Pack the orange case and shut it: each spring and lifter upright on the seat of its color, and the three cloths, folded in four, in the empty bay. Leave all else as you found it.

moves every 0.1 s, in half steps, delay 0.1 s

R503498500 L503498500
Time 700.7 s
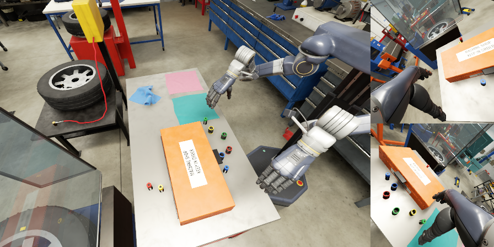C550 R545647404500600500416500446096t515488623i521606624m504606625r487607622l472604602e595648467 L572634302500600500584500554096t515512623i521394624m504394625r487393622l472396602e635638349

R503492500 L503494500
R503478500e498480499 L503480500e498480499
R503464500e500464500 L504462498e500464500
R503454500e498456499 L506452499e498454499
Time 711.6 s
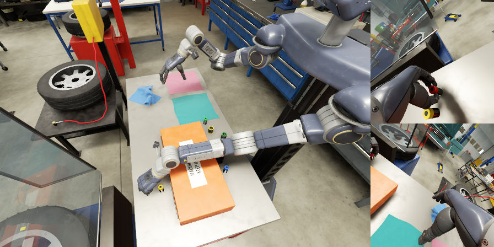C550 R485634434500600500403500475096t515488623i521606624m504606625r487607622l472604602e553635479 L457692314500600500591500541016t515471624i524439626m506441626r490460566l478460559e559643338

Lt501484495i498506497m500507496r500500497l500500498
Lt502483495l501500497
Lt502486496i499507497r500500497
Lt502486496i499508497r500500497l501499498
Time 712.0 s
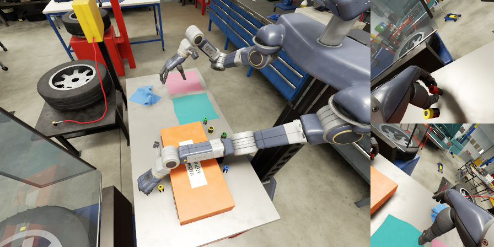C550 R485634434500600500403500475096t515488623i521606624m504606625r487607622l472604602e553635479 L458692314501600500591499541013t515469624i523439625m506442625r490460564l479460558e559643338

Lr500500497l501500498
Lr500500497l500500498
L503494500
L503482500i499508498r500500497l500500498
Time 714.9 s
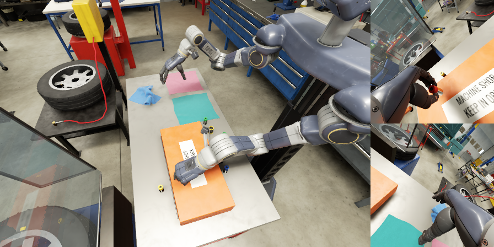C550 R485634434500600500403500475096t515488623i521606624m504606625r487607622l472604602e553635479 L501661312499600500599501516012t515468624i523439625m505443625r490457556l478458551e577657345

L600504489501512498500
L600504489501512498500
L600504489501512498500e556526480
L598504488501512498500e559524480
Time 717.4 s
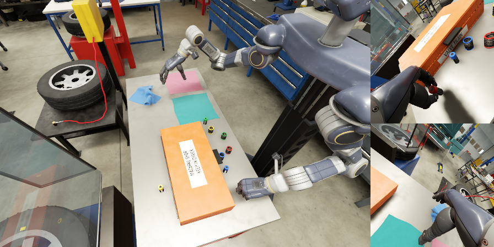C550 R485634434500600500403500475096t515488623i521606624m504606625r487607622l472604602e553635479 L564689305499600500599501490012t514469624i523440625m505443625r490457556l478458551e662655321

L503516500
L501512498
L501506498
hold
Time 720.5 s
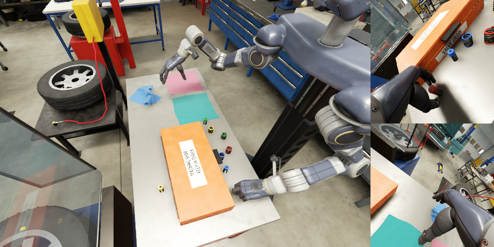C550 R485634434500600500403500475096t515488623i521606624m504606625r487607622l472604602e553635479 L564692305499600500599501490040t515481624i524426625m507425625r490460566l479461560e663654321

L501428498
L497414498
L483412499
L467422500500504500500e355568501
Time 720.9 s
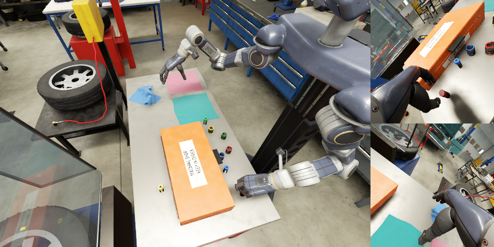C550 R485634434500600500403500475096t515488623i521606624m504606625r487607622l472604602e553635479 L563676305499600500599501490040t515481624i524426625m507425625r490460566l479461560e657659321

L449448501498508499500e326558521
L432474505501512498500e318536551
L421488507501516498500e328510564
L414490506500516500500
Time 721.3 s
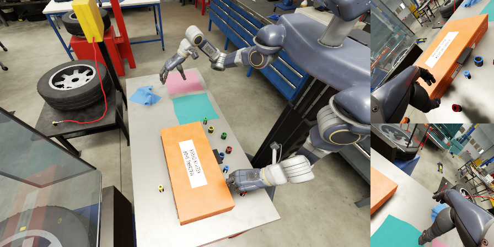C550 R485634434500600500403500475096t515488623i521606624m504606625r487607622l472604602e553635479 L550666306499600500599501483040t515481624i524426625m507425625r490460566l479461560e622671327

L409492505500516500500
L408494504500516500500
L409494503499514502500
L409494503499514502500
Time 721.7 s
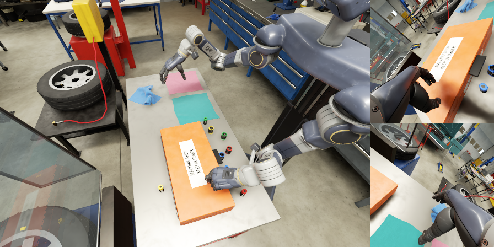C550 R485634434500600500403500475096t515488623i521606624m504606625r487607622l472604602e553636479 L530665307500600500596500471040t515481624i524426625m507425625r490460566l479461560e594667336

L408496504499516502500
L408496504500516503500e432462503
L408494504500514503500
L408494504499514502500
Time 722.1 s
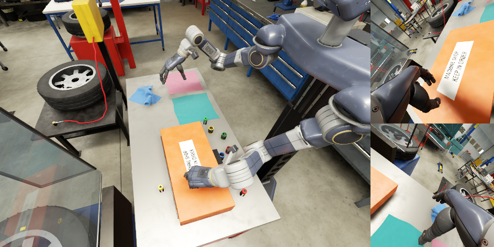C550 R485634434500600500403500475096t515488623i521606624m504606625r487607622l472604602e553636479 L510664308500600500592500460040t515481624i524426625m507425625r490460566l479461560e578660336

L409496503500514500500
L411496504502514501500
L411498504500516503500
L409504505500516503500
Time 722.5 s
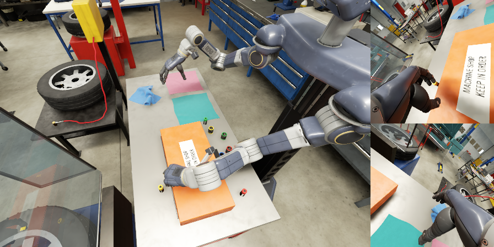C550 R485634434500600500403500475096t515488623i521606624m504606625r487607622l472604602e553636479 L489664309501600500586499450040t515481624i524426625m507425625r490460566l479461560e564650333

L419524506500512503500
L436550504500508503500
L459566504e490490490
L482568504
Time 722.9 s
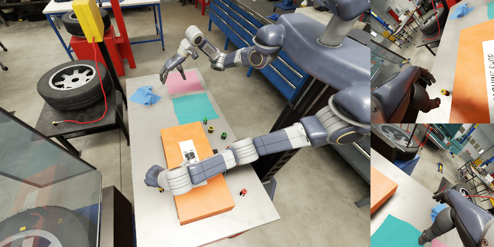C550 R485634434500600500403500475096t515488623i521606624m504606625r487607622l472604602e553636479 L473671311501600500581499442040t515481624i524426625m507425625r490460566l479461560e556641328

L496558502500500503500
L502546501
L502526501
L503510500
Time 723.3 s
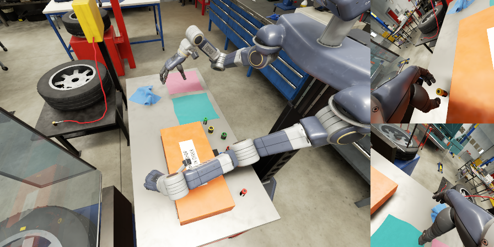C550 R485634434500600500403500475096t515488623i521606624m504606625r487607622l472604602e553636479 L471682311500600500581500442040t515481624i524426625m507425625r490460566l479461560e557643328

hold
hold
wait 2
L501518498t500499500
L501536498t500494500i500502500m500502500r500500499l500500499
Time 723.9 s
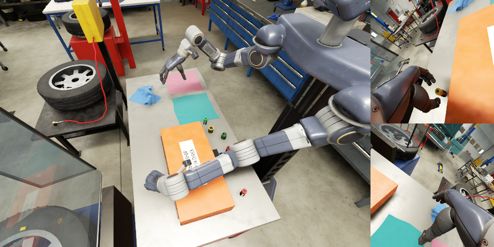C550 R485634434500600500403500475096t515488623i521606624m504606625r487607622l472604602e553636479 L471683311500600500581500442040t515481624i524426625m507425625r490460566l479461560e557643328

L501542498t500499500r499500500l501500500
L498536499t500494499i500503500m500503500r500500499l500500499
L501522498t500502500i500500501m500501500r500500501l500500501
Li500499500
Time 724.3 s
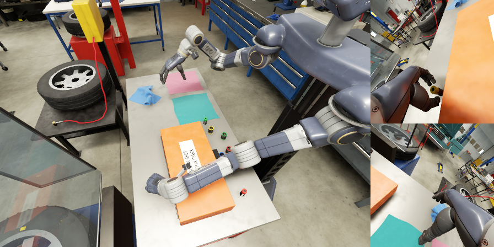C550 R485634434500600500403500475096t515488623i521606624m504606625r487607622l472604602e553636479 L470691311500600500581500442035t515477624i524428625m506427625r490460566l479461559e558644326

Li500499500
L503498500m500499500
Lt500497500i500505500m500504500
Lt500496500
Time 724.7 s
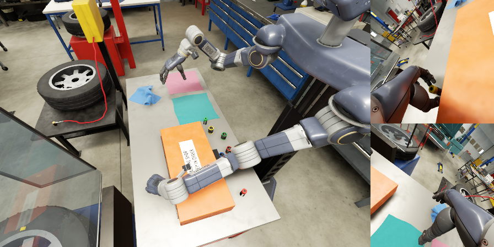C550 R485634434500600500403500475096t515488623i521606624m504606625r487607622l472604602e553636479 L470692311500600500581500442036t515479624i524427625m506427625r490460567l479461560e559645326

Lt500496500i500505500l500500499
Lt500496500i500505500m500504500
Lt500497500i500505500m500504500
Lt500497500i500505500m500504500
